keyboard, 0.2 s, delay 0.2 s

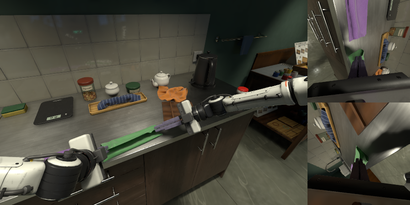R 18 423 443, -86 51 7, 36 70 -62, 2. L -180 425 331, -3 67 74, -36 -70 62, 2. Base. Head -25 33. Camera 1372, 0 55 84, 100 0 0

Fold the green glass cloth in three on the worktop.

R> d1 f2 s2 z2 L> d1 f2 s2 z2
